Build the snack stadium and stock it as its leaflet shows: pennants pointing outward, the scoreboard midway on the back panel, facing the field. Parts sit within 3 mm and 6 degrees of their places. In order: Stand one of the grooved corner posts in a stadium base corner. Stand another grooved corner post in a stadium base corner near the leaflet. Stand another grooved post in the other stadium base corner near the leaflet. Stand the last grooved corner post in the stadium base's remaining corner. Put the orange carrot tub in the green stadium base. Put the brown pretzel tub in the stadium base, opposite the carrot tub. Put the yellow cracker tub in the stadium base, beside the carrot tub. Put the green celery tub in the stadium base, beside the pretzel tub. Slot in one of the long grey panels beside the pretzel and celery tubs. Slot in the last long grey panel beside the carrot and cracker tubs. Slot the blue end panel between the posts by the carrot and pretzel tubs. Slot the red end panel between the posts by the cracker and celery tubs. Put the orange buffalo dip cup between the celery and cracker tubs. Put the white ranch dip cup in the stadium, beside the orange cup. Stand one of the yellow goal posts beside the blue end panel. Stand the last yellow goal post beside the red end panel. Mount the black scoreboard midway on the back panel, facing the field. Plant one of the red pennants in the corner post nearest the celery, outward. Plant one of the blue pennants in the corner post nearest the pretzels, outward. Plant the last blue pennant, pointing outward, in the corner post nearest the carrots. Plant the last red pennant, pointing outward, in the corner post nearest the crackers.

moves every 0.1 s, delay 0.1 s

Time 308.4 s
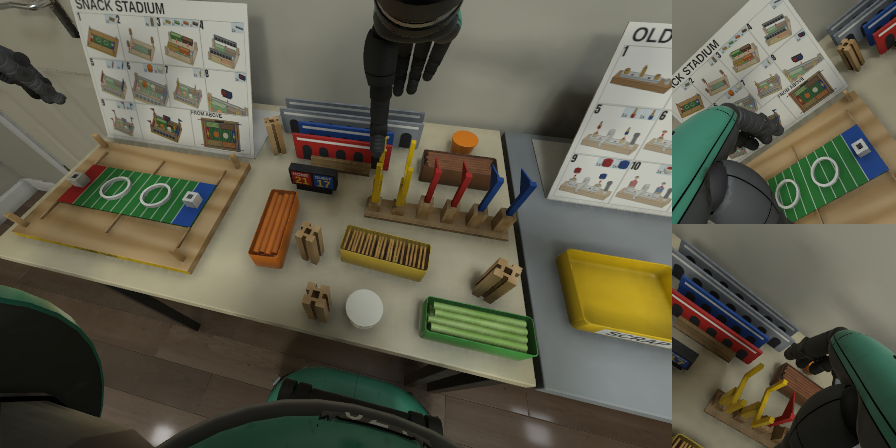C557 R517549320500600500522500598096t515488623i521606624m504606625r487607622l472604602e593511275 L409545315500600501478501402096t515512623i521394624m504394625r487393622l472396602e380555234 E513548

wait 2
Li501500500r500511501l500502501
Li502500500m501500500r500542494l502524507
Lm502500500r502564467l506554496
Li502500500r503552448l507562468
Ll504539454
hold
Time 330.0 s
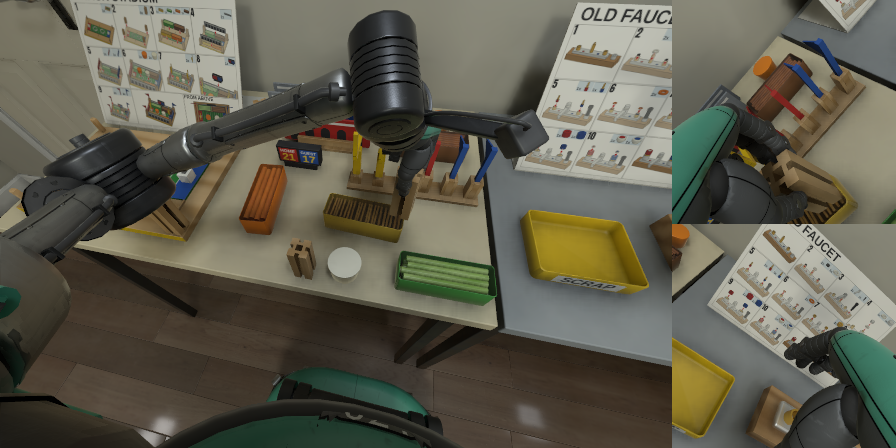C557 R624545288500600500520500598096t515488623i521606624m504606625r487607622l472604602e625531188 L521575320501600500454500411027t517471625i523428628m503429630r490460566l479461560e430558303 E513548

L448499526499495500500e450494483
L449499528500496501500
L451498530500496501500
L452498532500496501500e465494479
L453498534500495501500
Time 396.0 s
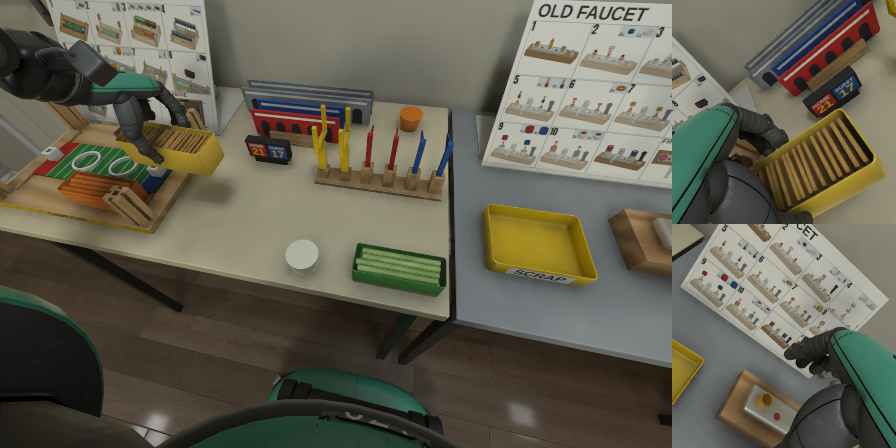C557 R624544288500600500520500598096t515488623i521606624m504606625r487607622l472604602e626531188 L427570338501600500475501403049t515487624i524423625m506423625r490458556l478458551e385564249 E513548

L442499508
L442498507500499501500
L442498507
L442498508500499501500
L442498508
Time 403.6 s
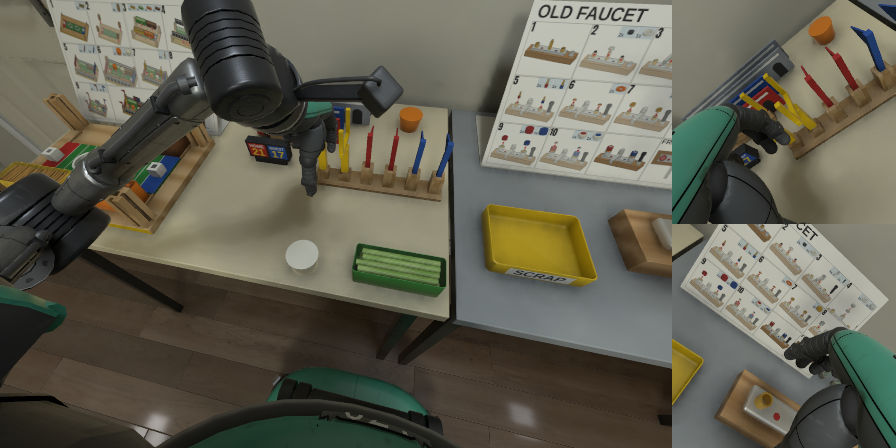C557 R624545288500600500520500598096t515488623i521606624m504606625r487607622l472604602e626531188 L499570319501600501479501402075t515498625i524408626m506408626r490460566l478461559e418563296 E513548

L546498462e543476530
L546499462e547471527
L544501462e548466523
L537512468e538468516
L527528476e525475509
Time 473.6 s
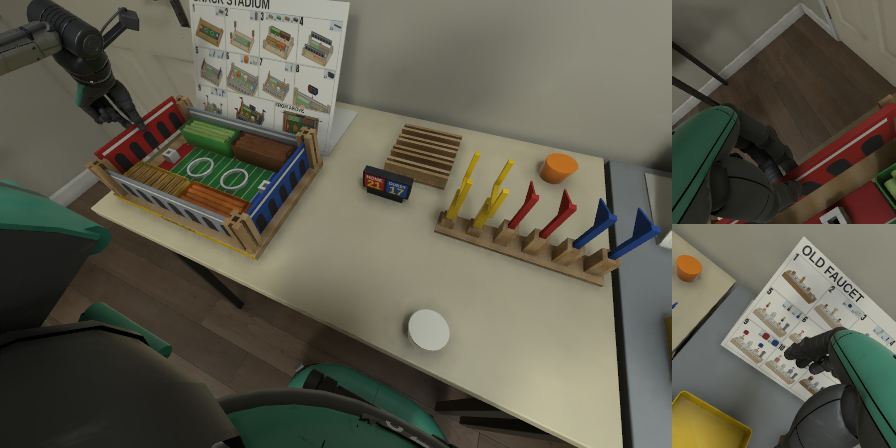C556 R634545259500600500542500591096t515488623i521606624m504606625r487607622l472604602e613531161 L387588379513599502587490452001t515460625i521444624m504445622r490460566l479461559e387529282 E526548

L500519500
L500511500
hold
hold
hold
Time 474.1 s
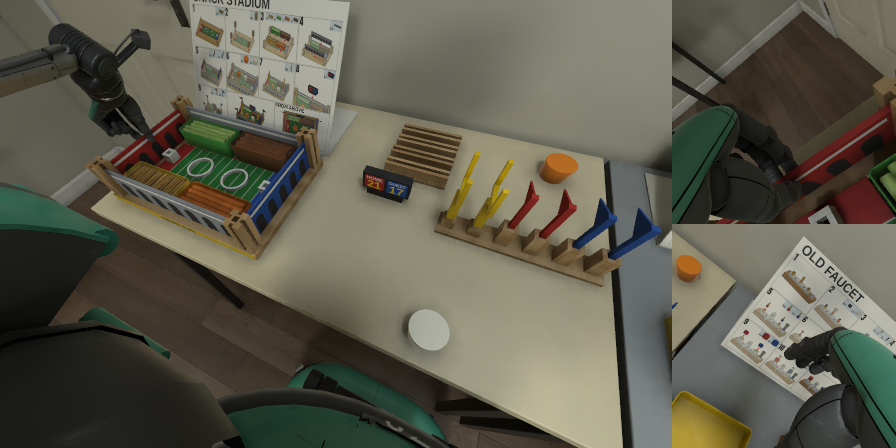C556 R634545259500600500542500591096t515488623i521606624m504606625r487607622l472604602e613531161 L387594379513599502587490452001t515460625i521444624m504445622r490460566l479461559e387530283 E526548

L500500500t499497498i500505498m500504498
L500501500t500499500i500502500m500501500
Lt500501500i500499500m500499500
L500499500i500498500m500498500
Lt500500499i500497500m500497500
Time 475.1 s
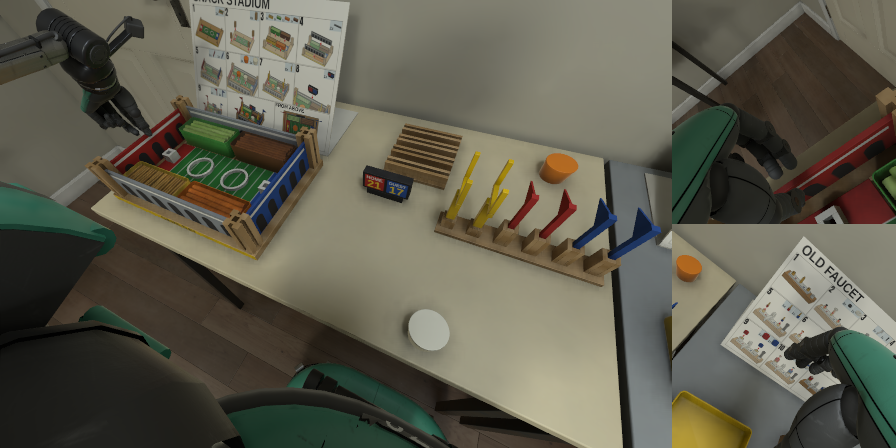C556 R634545259500600500542500591096t515488623i521606624m504606625r487607622l472604602e613531161 L387587379513599502587490452019t515470624i522435625m505436623r490460566l479461559e387529282 E526548

L518467491501514501500
L523476488500517501500m501500501
L525481487500519501500
L526483488500519500500e495498486
L526483487501519500500e495499485
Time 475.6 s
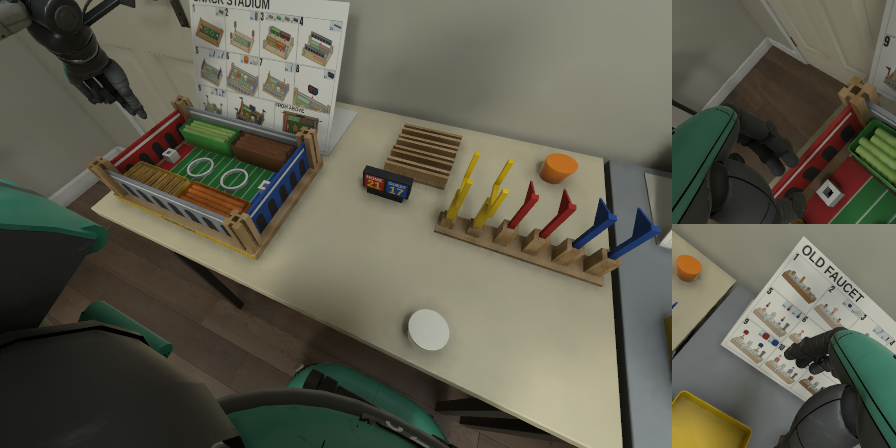C556 R634545259500600500542500591096t515488623i521606624m504606625r487607622l472604602e613531161 L399572373510599500569493428022t515472624i524435626m506435625r490460566l479461559e383525273 E526548

L526483487501519500500e496500487
L526482487501519501500
L526482487500519501500
L526482487500520501500
L526483487500520500500
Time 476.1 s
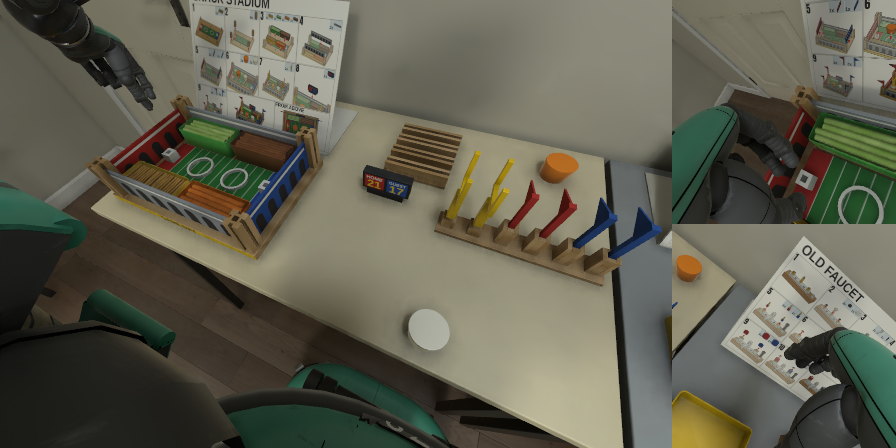C556 R634544259500600500542500591096t515488623i521606624m504606625r487607622l472604602e613531161 L412563366508600499540495409022t515472624i524435626m506435626r490460566l479461559e382525267 E526548

L526482487501519500500
L526482487501519500500
L526482487500519501500
L526483488500519501500
L526483488500519500500
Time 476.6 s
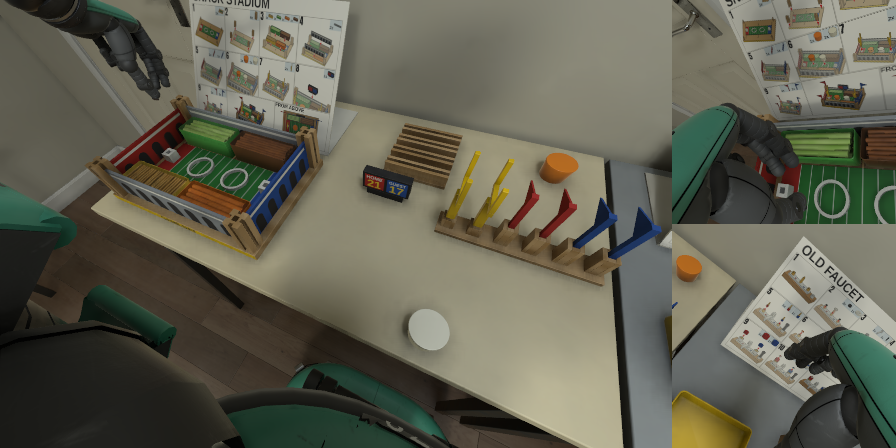C556 R634544259500600500542500591096t515488623i521606624m504606625r487607622l472604602e613531161 L424555360506600498511497401022t515472624i524435626m506435626r490460566l479461559e381524265 E526548

L526483487501520500500
L526482487501520500500
L526482487501519501500
L525483487500519501500
L524484488500518501500
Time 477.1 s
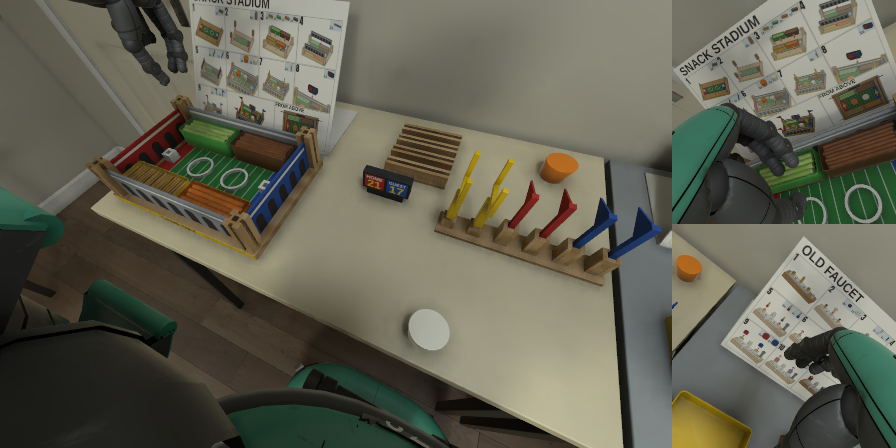C556 R634544259500600500542500591096t515488623i521606624m504606625r487607622l472604602e613531161 L439546353503600498473499404022t515472624i524435626m506435626r490460566l479461559e382525267 E526548

L520486490500515500500
L515490493500511500500
L508495496
hold
hold
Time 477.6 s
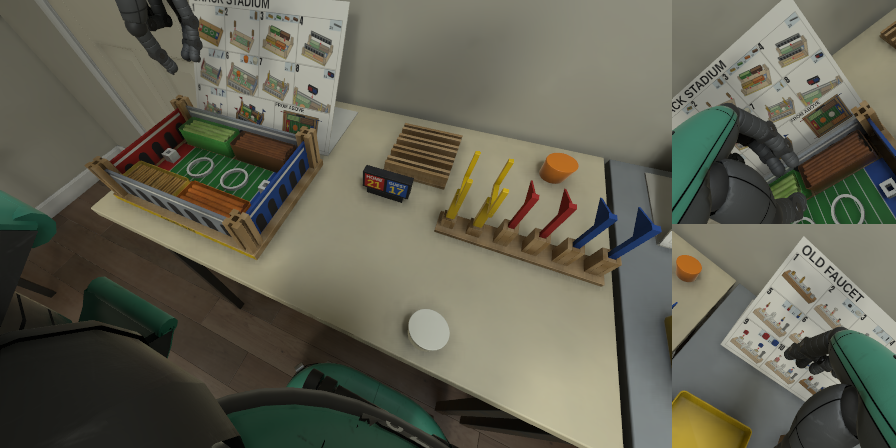C556 R634544259500600500542500591096t515488623i521606624m504606625r487607622l472604602e613531161 L445541349502600498458499409022t515472624i524435626m506435626r490460566l479461559e382525270 E526548

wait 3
Rr500499500 L500499500
Ri501500500m501500500r500480501l501492504
Ri502500500m502500500r501448487l503463506
Rr502437457l507439486
Ri502500500r502457447l506445457
Rr502485460l504473453
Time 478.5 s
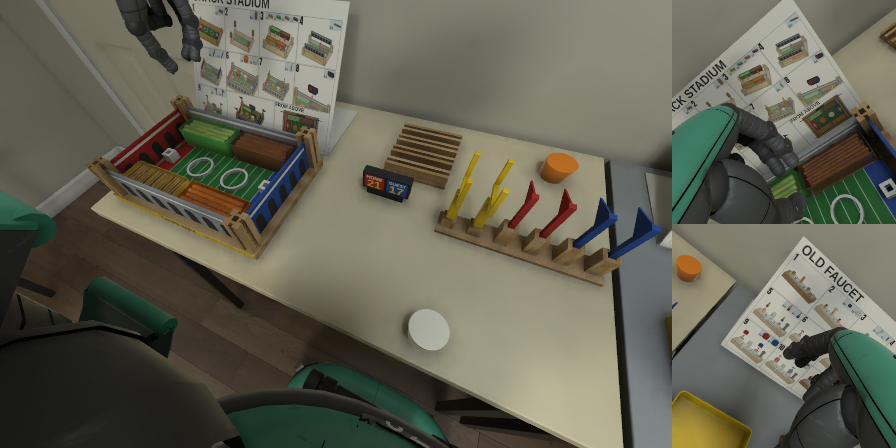C556 R634544259500600500542500591096t515488623i523605624m506606625r488555608l474566608e613531161 L445541349502600498458499409022t515472624i524435626m506435626r490460566l479461559e382525270 E526548

Rr501498486l501496471
Rr500500498l500501493
Rt500502501i500494501m500497500r500500497l501500497
Rt500508501i500489501m500492500l500500498
Rt500511501i500488501m500488500
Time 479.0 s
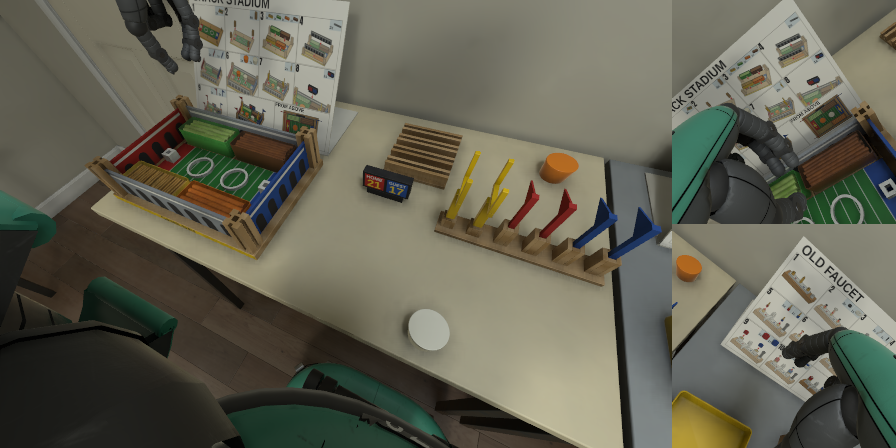C556 R634544259500600500542500591096t515488623i524604625m506606625r490540569l479539562e613531161 L445541349502600498458499409022t515472624i524435626m506435626r490460566l479461559e382525270 E526548

Rt500507501i500495500m500488500
Rt500505500i500497500m500495500
Rt500505501
Rt500520501i499491501m500493500r500501498l500501498
Rt500502500i500499500m500498500r500501500l501500500
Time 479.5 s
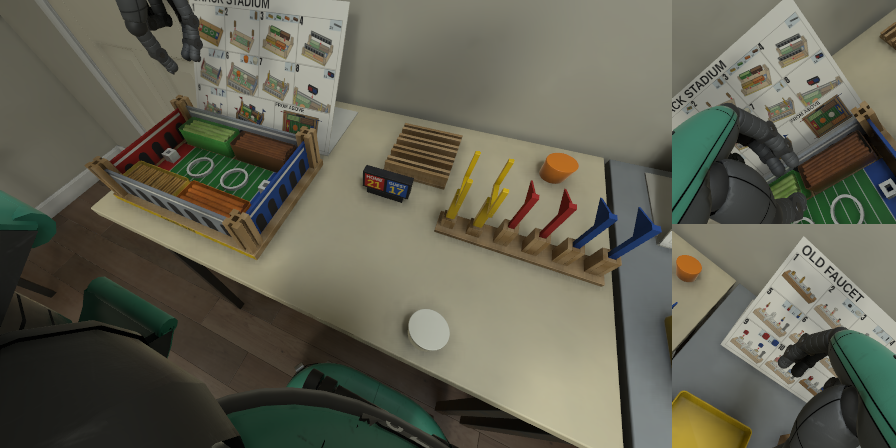C556 R634544259500600500542500591078t515500625i524592626m506593625r490540566l479539560e613531161 L445541349502600498458499409022t515472624i524435626m506435626r490460566l479461559e382525270 E526548

Rt500513499i500493500m500492499r500500499l500500499
Rt500492499i500504499m501503500r500500501l500500501
Rl500500501
hold
Rm500501500
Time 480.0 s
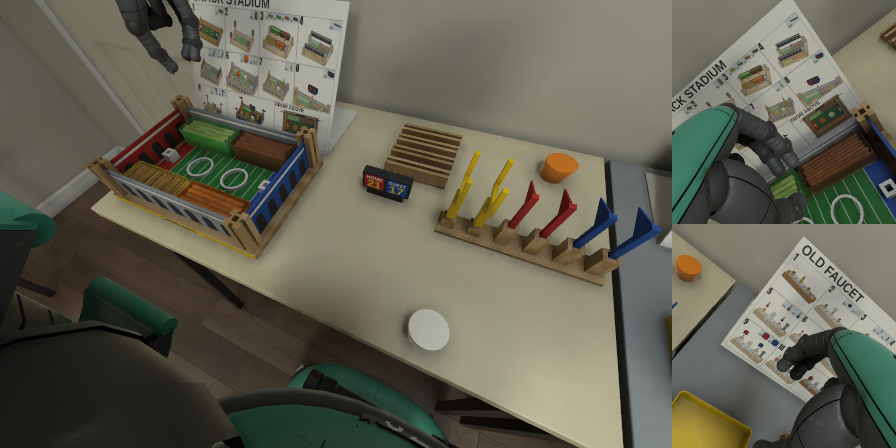C556 R634544259500600500542500591072t515504625i523591625m507591625r490540566l479539559e613531161 L445541349502600498458499409022t515472624i524435626m506435626r490460566l479461559e382525270 E526548

hold
hold
R499500500
R497500503501500502500
R492501508503500505500
R485502514505500510500
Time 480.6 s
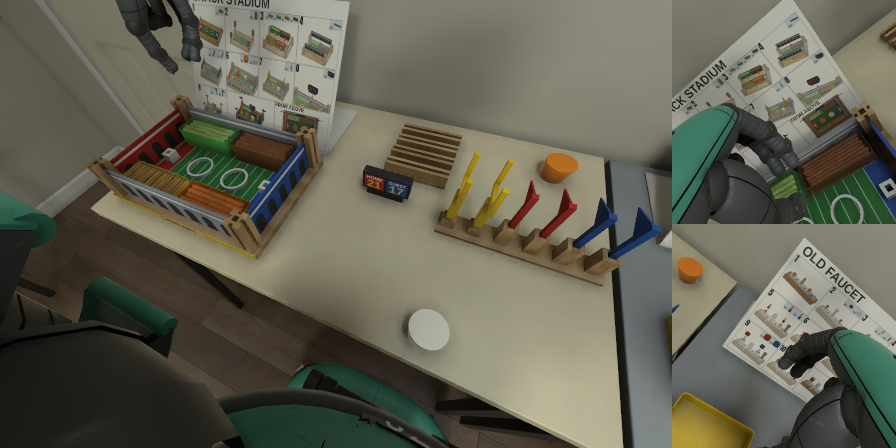C556 R633545261497600502542499591074t515502625i523592625m507591625r490540566l479539560e614531162 L445541349502600498458499409022t515472624i524435626m506435626r490460566l479461559e382525270 E526548

R478502519508499514500
R472501523510500519500
R466498526511501524500
R461495529511502529500
R458491531511504534500
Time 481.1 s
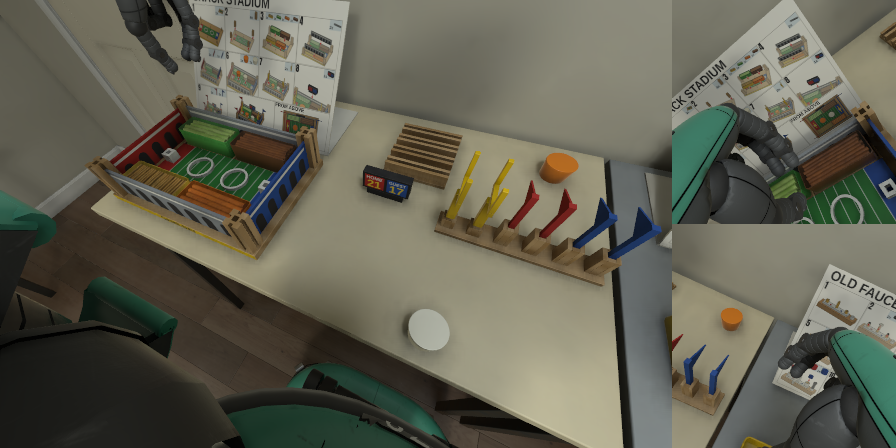C556 R616544274463591518543499590074t515502625i523592625m506591625r490540566l479539560e615530164 L445541349502600498458499409022t515472624i524435626m506435626r490460566l479461559e382525270 E526548

R456486532511506540500
R457480533510508546500
R463475533508510551500
R471471532505513556500
R482470532502516561500
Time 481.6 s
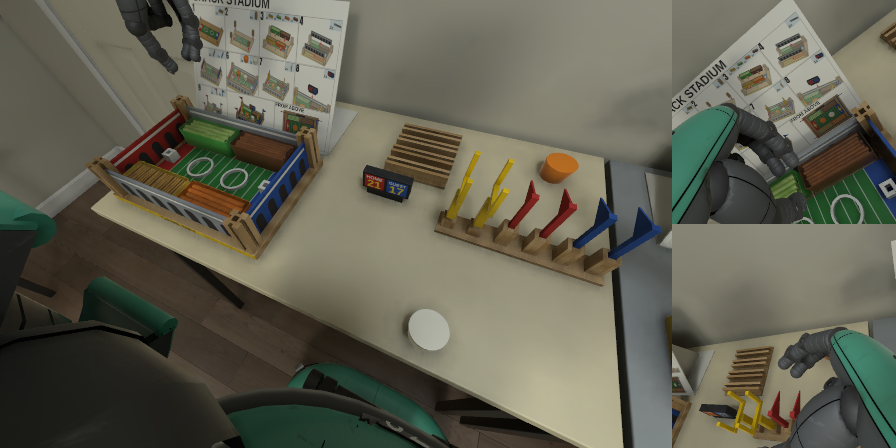C556 R596534289417542537548520585074t515502625i523592625m506591625r490540566l479539560e617530168 L445541349502600498458499409022t515472624i524435626m506435626r490460566l479461559e382525270 E526548

R495472533498518565500
R508477535494519568500
R516484536491518569500
R519492537487517570500
R520505537483517570500
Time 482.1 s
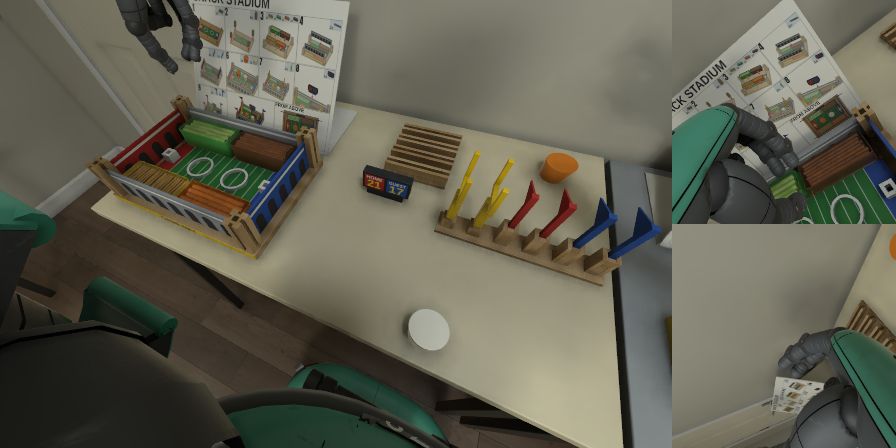C556 R598518308439453564518570569074t515502625i523592625m506591625r490540566l479539560e621530175 L445541349502600498458499409022t515472624i524435626m506435626r490460566l479461559e382525270 E526548

R520521535480518570500
R518538531477520568500
R517553525474522566500
R522559517473525565500
R533551510477529565500
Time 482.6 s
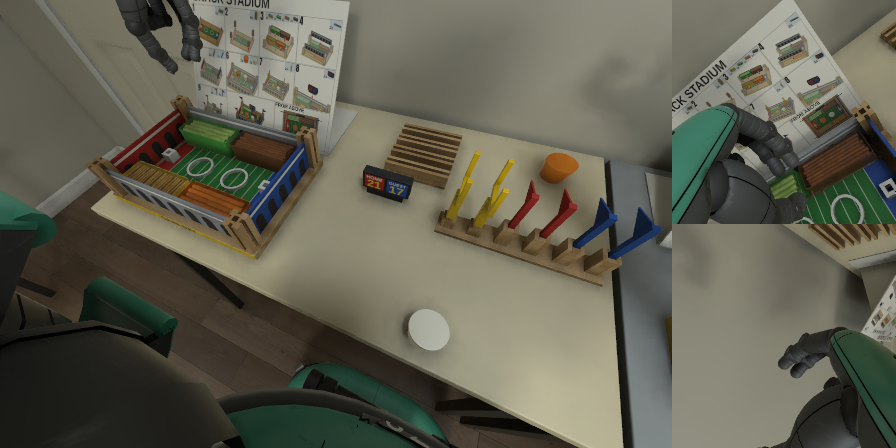C556 R613539325538471588440564548074t515502625i523592625m506591625r490540566l479539560e625528191 L445541349502600498458499409022t515472624i524435626m506435626r490460566l479461559e382525270 E526548

R539535504483533563500
R537526499487534559500
R528522495489534555500
R518519492491533552500
R509517492492532549500e500493514
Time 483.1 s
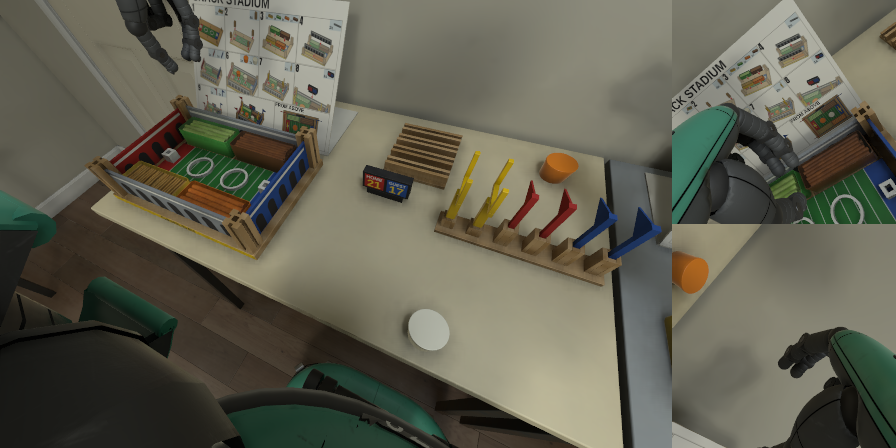C556 R630557323570552549439508579074t515502625i523592625m506591625r490540566l479539560e625526199 L445541349502600498458499409022t515472624i524435626m506435626r490460566l479461559e382525270 E526548

R503514491492530545500 Le500502501
R497509492492528541500
R493507492493526536500 L500500500500501500500
R491502494493524532500
R491501494493521528500
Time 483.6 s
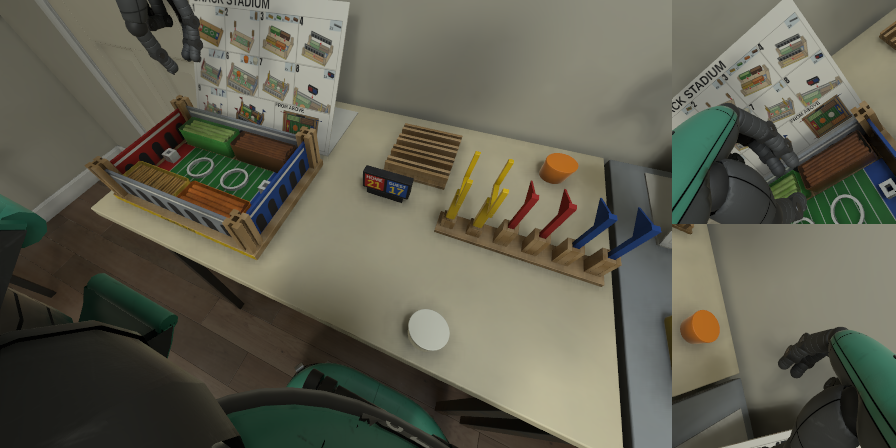C556 R628564318536592516481491598074t515502625i523592625m506591625r490540566l479539560e625525203 L445541349502600498457499409022t515472624i524435626m506435626r490460566l479461559e382526271 E526548

R490499495494517523500
R491499496495514519500
R492499497496511514500
R494499498497507510500e499494504
R497499499498504506500e499495502 Le500501500
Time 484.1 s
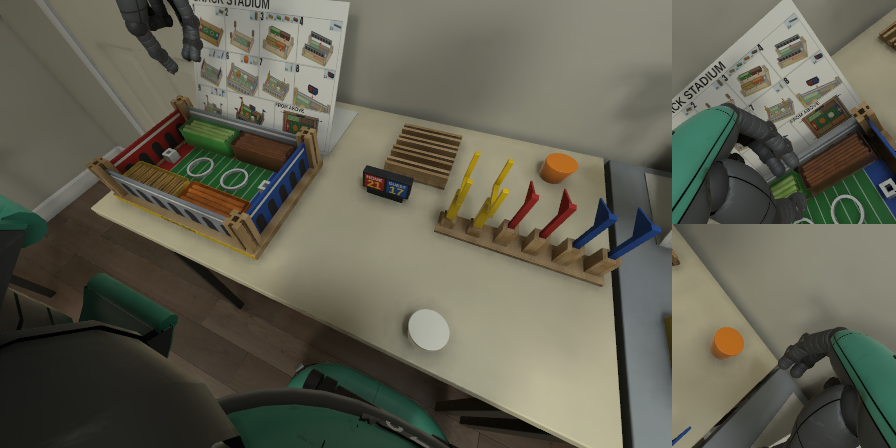C556 R622564315504600502510498599074t515502625i523592625m506591625r490540566l479539560e625524207 L445541350502600498457499410022t515472624i524435626m506435626r490460566l479461559e382526271 E526548

hold
hold
hold
R500499500500500500500
hold
hold
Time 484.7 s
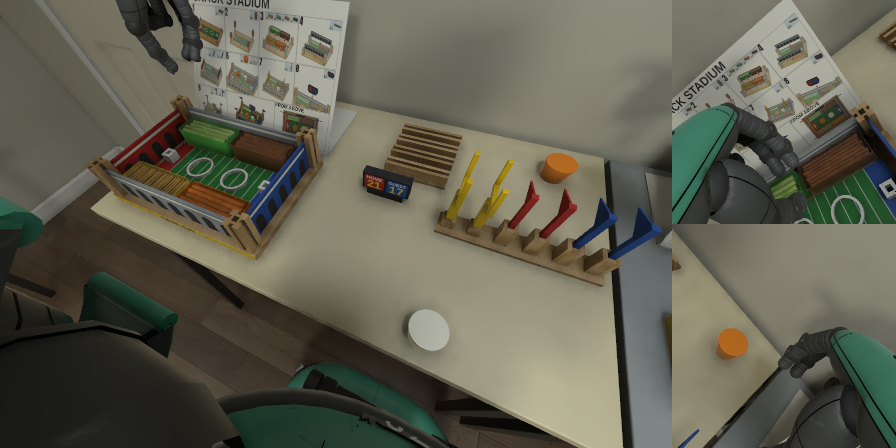C556 R621564315500600500512500599074t515502625i523592625m506591625r490540566l479539560e625523207 L445541349502600498457499410022t515472624i524435626m506435626r490460566l479461559e382526271 E526548

R498507508500499500500
R495516518500497500500
R493525528500496500500 L500500500
R492530535500495500500
R491533538500494500500
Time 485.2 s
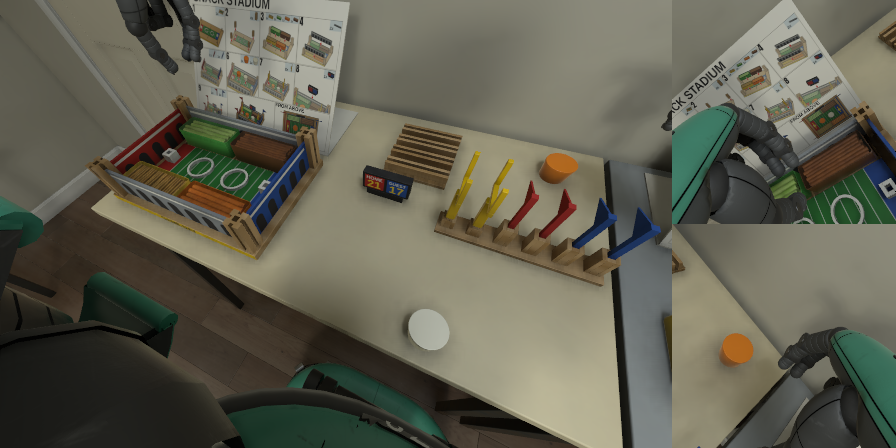C556 R620569321500600500509500600074t515502625i523592625m506591625r490540566l479539560e624524213 L445541349502600498457499410022t515472624i524435626m506435626r490460566l479461559e382526271 E526548

R490534539501493500500
R490534540501493499500
R490535540501494499500
R490534539501494500500e480515541
R492533535501495500500
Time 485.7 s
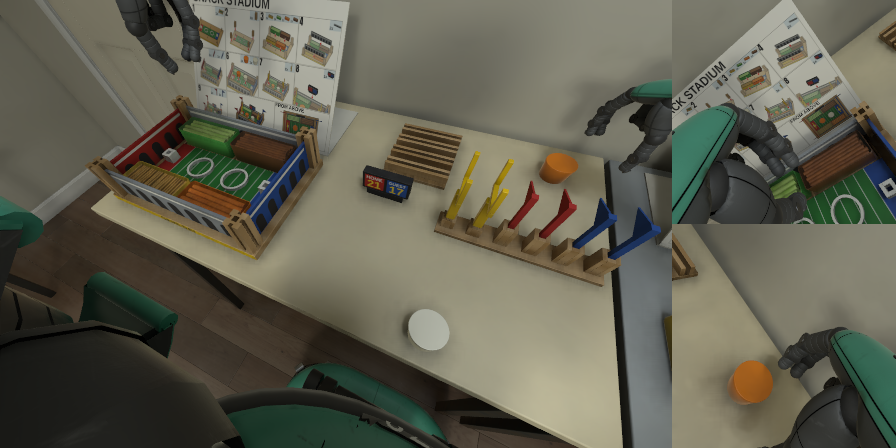C556 R615588343500600499497501600074t515502625i523592625m506591625r490540566l479539560e616532238 L445541349502600498457499410022t515472624i524435626m506435626r490460566l479461559e382526271 E526548

R495529524501497499500
R497525512501498499500
R500515504
hold
hold
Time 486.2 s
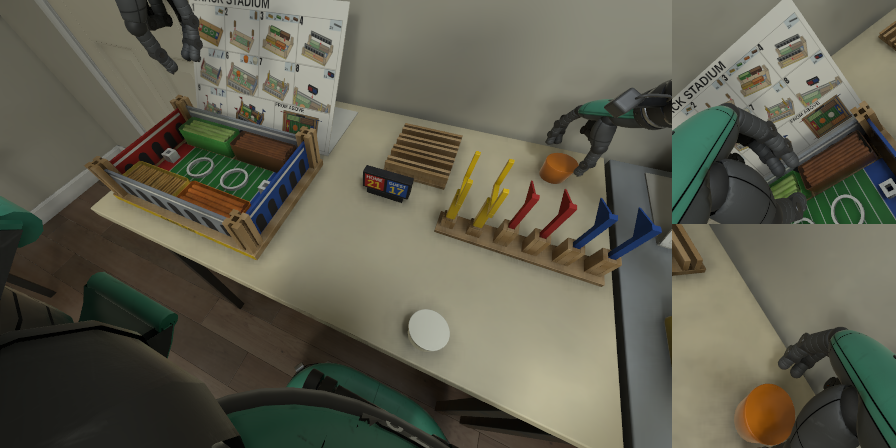C556 R613600352500600500492500600074t515502625i523592625m506591625r490540566l479539560e611538246 L445541349502600498457499410022t515472624i524435626m506435626r490460566l479461559e382526271 E526548

hold
R502503500
R505508499
R505513499499500500500
R503516500
